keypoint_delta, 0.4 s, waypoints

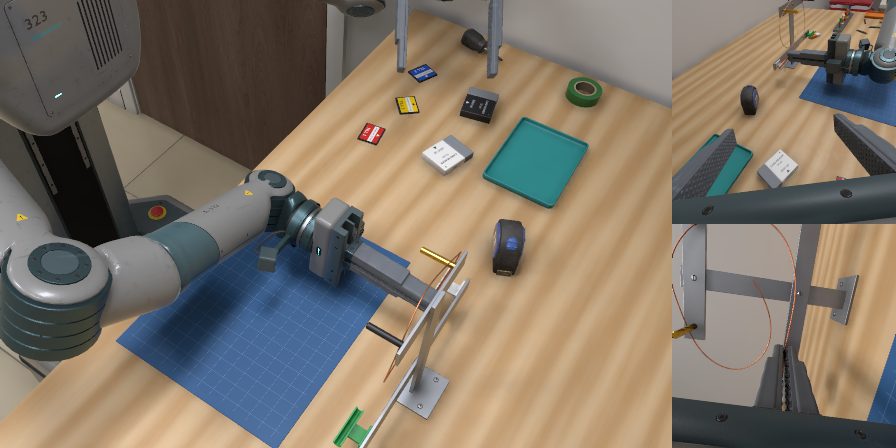R 135 751 468, 83 9 -55, -7 100 5, 5. L 187 659 825, -3 53 -84, -100 -5 1, 128. Camera 830, 2 79 62, 100 -3 0

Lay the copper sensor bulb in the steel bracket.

R501501500499517500498508501 L500500500499500500500500500
